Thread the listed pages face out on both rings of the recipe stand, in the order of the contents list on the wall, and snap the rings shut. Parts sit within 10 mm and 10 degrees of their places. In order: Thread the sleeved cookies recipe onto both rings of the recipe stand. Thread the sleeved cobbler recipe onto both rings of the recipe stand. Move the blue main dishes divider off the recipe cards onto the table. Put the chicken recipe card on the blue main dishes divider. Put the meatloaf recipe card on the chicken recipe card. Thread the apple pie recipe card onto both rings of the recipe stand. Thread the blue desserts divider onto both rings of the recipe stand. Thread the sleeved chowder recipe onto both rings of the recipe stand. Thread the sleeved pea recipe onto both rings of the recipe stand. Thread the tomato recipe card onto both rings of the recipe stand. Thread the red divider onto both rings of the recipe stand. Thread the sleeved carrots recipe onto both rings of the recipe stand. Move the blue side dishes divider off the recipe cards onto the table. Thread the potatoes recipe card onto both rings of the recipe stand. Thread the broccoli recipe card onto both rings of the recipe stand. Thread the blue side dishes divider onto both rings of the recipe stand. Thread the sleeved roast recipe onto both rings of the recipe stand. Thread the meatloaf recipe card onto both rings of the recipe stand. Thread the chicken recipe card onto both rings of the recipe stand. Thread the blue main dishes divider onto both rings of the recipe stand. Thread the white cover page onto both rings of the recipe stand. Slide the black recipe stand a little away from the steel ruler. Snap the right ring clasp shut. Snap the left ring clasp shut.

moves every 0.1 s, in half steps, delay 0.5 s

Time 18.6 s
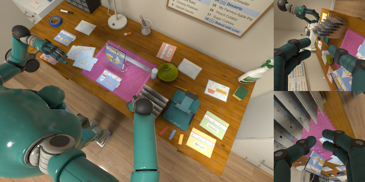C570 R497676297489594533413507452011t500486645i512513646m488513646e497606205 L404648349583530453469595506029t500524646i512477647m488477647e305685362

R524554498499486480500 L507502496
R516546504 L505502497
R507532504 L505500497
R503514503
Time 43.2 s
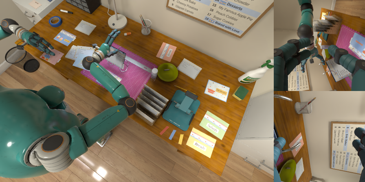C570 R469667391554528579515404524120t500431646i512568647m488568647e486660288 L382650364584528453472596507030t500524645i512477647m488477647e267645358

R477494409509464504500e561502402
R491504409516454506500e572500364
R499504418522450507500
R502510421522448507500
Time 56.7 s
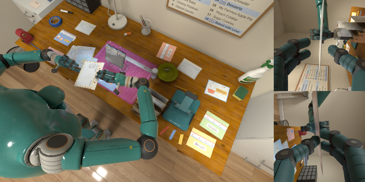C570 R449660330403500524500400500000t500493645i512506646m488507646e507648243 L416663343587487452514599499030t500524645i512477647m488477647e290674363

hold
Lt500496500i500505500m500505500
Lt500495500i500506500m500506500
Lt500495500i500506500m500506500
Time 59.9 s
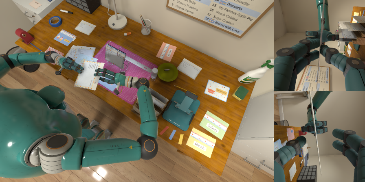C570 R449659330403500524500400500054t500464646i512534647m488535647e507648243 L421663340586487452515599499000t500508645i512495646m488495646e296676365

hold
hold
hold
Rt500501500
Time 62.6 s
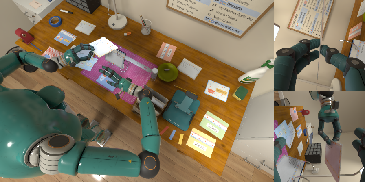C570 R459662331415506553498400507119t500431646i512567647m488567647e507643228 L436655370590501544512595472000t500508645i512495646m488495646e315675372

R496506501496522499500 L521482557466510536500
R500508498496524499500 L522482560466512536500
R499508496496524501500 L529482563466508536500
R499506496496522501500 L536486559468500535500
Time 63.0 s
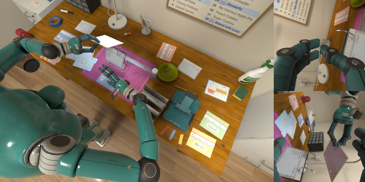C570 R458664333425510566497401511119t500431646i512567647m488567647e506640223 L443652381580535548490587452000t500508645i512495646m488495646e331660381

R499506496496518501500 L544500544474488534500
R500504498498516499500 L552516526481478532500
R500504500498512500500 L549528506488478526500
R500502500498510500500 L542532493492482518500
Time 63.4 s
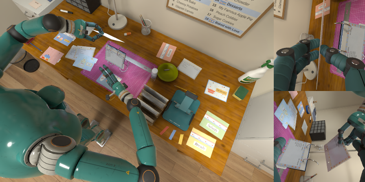C570 R457666333438513577499401515119t500431646i512567647m488567647e505639217 L447648393569565530465567434000t500508645i512495646m488495646e338643386

R498502500498508500500 L529530491495488512500
R498502500500506498500 L521522493496492507500
R498500500 L511510495
R500500500500500500500
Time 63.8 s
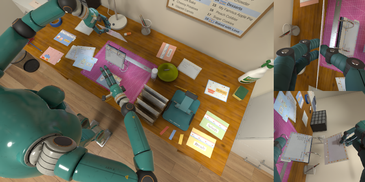C570 R457667332449515585501402517119t500431646i512567647m488567647e504640213 L457650401549585522459544420000t500508645i512495646m488495646e357630383

R500500500
hold
hold
L502496500498496500500
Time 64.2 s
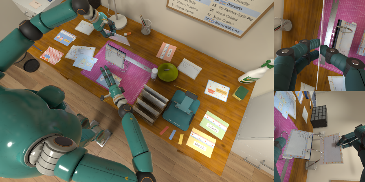C570 R457668333453515587502402518119t500431646i512567647m488567647e503641211 L462655399539589521462537415000t500508645i512495646m488495646e369628377

L504490499497492503500
L503486497495492503500
L503488497497492503500
hold
hold
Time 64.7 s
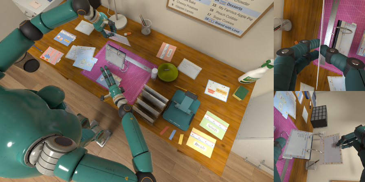C570 R457668333453515587502402518119t500431646i512567647m488567647e503641211 L463655399540589522462537415000t500508645i512495646m488495646e369628377

hold
hold
L495500495498500500500
L491502488
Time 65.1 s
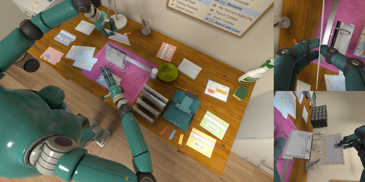C570 R457668333453515587502402518119t500431646i512567647m488567647e503641211 L463653398537591521466534412000t500508645i512495646m488495646e372626375

L488502486
L488502486500502500500
L488500486
L486500487498498500500
L486500485498498500500
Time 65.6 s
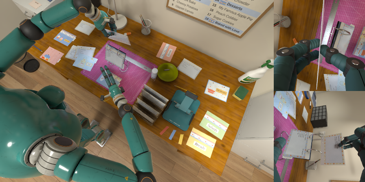C570 R457668333453515587502402518119t500431646i512567647m488567647e503641211 L463653398536591521466534412000t500508645i512495646m488495646e372625375

L488500485
L488500485e486498508
L484500487498500499500
L482502488497502495500
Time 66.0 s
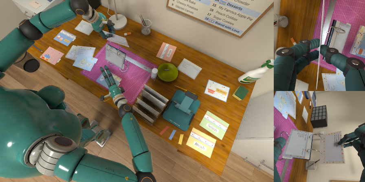C570 R457668333453515587502402518119t500431646i512567647m488567647e503641211 L460653395536591521466534412000t500508645i512495646m488495646e369627377

L481504490498504490500
L488504493
hold
hold
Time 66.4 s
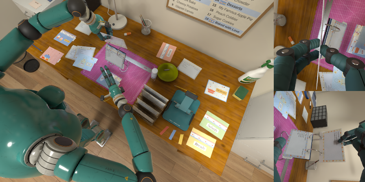C570 R457668333453515587502402518119t500431646i512567647m488567647e503641211 L458653392536591520467533412000t500508645i512495646m488495646e367628378

hold
L490506492503506497500
L479510483508512492500
L477514475519520493500
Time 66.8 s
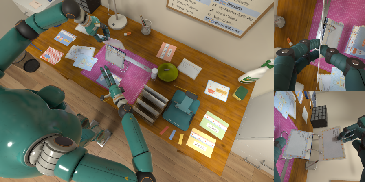C570 R457668333453515587502402518119t500431646i512567647m488567647e503641211 L454654390541589518467533412000t500508645i512495646m488495646e361631381

L478518471528522495500
L481526468531514494500
L482530470529506491500
L489518482516502492500
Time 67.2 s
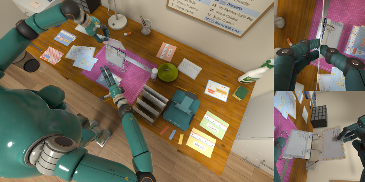C570 R457668332453515587502402518119t500431646i512567647m488567647e503641211 L454654389542589519465534413000t500508645i512495646m488495646e360631381

L497506495
hold
R500500500
L500502498502500500500t500489495i500508497m500508497
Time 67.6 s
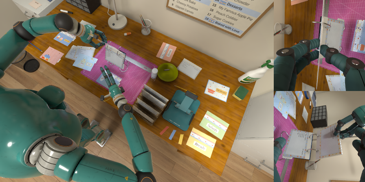C570 R457668333453515587502402518119t500431646i512567647m488567647e503641211 L449658383549582528457551426000t500508645i512495646m488495646e352636384

L494512493509500496500t500496498i500503499m500503499
L488522486516500490500t500501500i500499500m500499500
L485532481525500483500t500502500i500498500m500498500
L482538478530500480500t500503500i500497500m500497500
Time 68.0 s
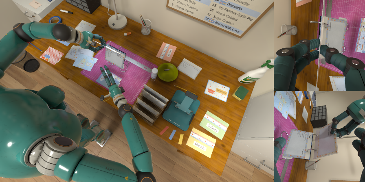C570 R457668333453515587502402518119t500431646i512567647m488567647e503641211 L448660381553578534459558430000t500508645i512495646m488495646e350639384

L481544476532500479500t500504500i500496500m500496500
L484544479532498479500t500512500i500487500m500487500e477548489
L488546485534498479500t500512500i500486500m500486500e480552487
L489550488533500477500e477558483
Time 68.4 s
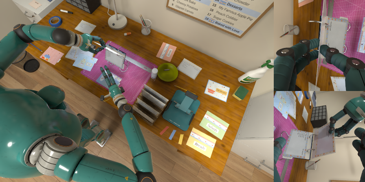C570 R457668333453515587502402518119t500431646i512567647m488567647e503641211 L447663380556574538461564434000t500509645i512494647m488494646e348641384

L492558494533500477500e476566479
L496558501533500477500e479564474
L502566508532500479500e480560472
L506572515531500484500t500501500e486554471
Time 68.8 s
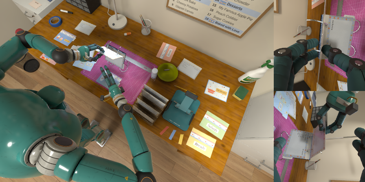C570 R457668333453515587502402518119t500431646i512567647m488567647e503641211 L443671375565554554472582450009t500514645i512488646m488488646e342651383

L511572518528500487500e495548472
L511570518524502490500e502542475
L510566516521502493500e506534476
L508562514515500494500e509528477
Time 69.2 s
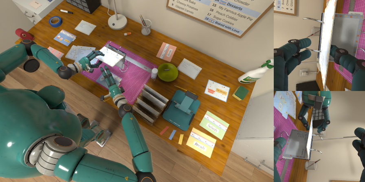C570 R457668333453515587502402518119t500431646i512567647m488567647e503641211 L442682374572528564487595472028t500523645i512478646m488478646e338664379

L497552505509500496500
L482544492
L462520473
L445500456e462508497
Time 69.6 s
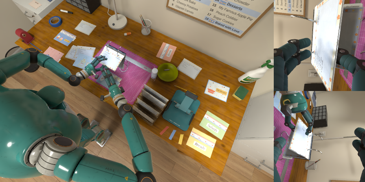C570 R457668333453515587502402518119t500431646i512567647m488567647e503641212 L443697377574507567497600492030t500524645i512477646m488477646e336675373

L450492459
L466492472
L484498486
hold
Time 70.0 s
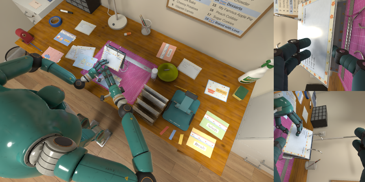C570 R457668333453515587502402518119t500431646i512567647m488567647e503641211 L443709378574499567500600500030t500524645i512477646m488477646e336681368

hold
hold
L491500506493498506500t500509500i500491500m500491500
L483500513485494512500t500517500i500482500m500482500
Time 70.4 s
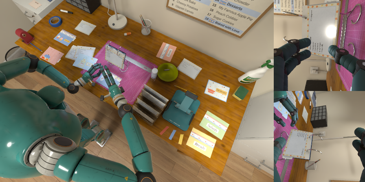C570 R457668332453515587502402518119t500431646i512567647m488567647e503641211 L433708370574500567500600500030t500524645i512477646m488477646e330682367

L474502519476486519500t500524500i500476500m500476500
L469504524469478524500t500526500i500473500m500473500e495482514
L465506525466472529500t500522500i500475500m500475500e506482515
L467504525465470532500t500516500
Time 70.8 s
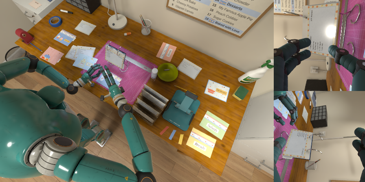C570 R457668333453515587502402518119t500431646i512567647m488567647e503641211 L432708370574500567500600500030t500525645i512477647m488477646e329683367

L468506527463472532500
L468504529462474530500
L465506532459476531500t500501500
L461508533456482530500e497470519
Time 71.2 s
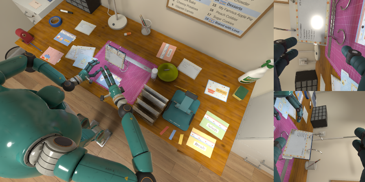C570 R457668332453515587502402518119t500431646i512567647m488567647e503641211 L426709375564524573486597480085t500552646i512450647m488450647e326680370

L454508539453488525500e475462525
L447508543450492521500e458460523
L441510544445496518500e447460520
L439508545444498516500
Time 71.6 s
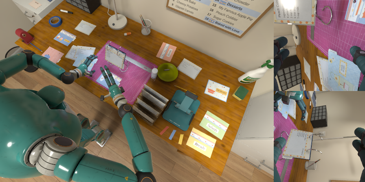C570 R457668333453515587502402518119t500431646i512567647m488567647e503641211 L418711381539557572472582450108t500563646i512438647m488438647e329677372

L437512545446498516500
L439518545449496517500
L449536536455494518500
L462550528464494520500
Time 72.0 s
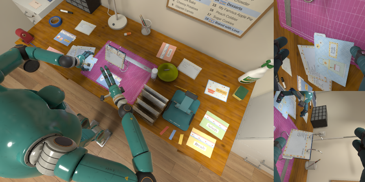C570 R457668333453515587502402518119t500431646i512567647m488567647e503641211 L408714389521585549464553423109t500564646i512438647m488438647e324670376

L478548518479496514500
L493536506493498506500
L498522500
hold
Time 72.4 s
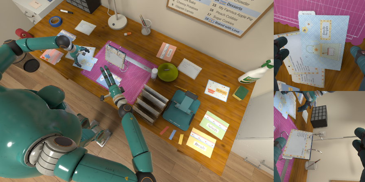C570 R457668333453515587502402518119t500431646i512567647m488567647e503641211 L394717398508599514462516409109t500564646i512438647m488438647e316662379

hold
hold
L500506500500498500500
L502514500
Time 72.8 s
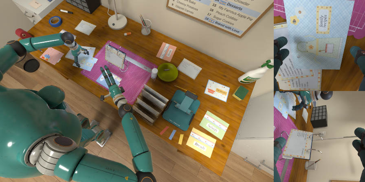C570 R457668333453515587502402518119t500431646i512567647m488567647e503641211 L390726401500600500464500407109t500564646i512438647m488438647e319664379

L501522498498498500500
L502522500
L500514502
hold
L500502500
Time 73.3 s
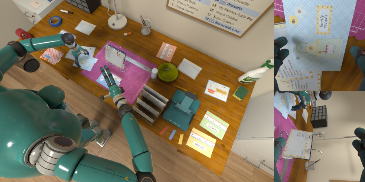C570 R457668333453515587502402518119t500431646i512567647m488567647e503641211 L390728401500600500465500406109t500564646i512438647m488438647e319664379

L500504500
hold
hold
hold
